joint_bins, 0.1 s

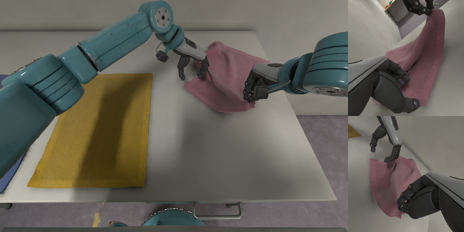R joints 81 59 -68 140 50 -92 74, 456 -208 911, 0 0 -100, 100 0 0, 0, tips 15 44 123, 24 54 125, 4 54 124. L joints 85 4 -67 57 83 -66 -33, 599 -61 857, -1 -1 -100, -21 98 0, 43, tips 15 -18 124, 21 -76 125, 4 -76 125. Torso joints 212. Base. Head 0 57. Camera 179 0 1252, 54 0 -84, 0 -100 0

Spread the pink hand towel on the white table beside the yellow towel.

128 128 128 128 128 128 128 0 128 128 128 128 128 128 128 128 128 126 125 128 123 127 131 124 114 128 128 128 128 128 128 128 128 128 128 128 128 128 128 128
